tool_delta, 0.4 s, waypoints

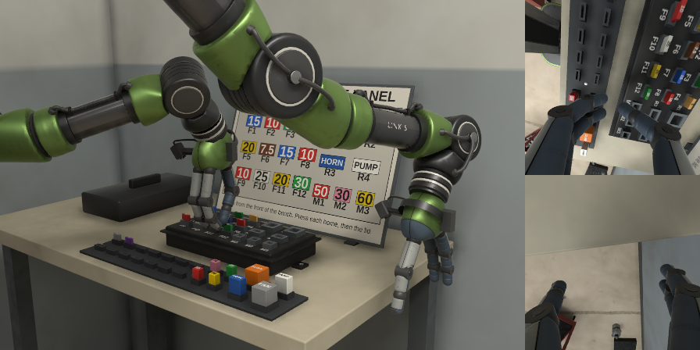R 239 371 844, 0 100 0, 66 0 75, 126, tips 0 -75 146, 12 74 147, -12 74 147. L -82 288 959, 1 100 -5, 53 4 85, 15, tips 0 17 145, 12 -15 147, -12 -15 147. Base. Camera 376, 0 22 98, 100 1 0

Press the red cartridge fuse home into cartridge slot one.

R500500500500500500500 L478428519512490464502t500501500i500499500m500499500 B500500500
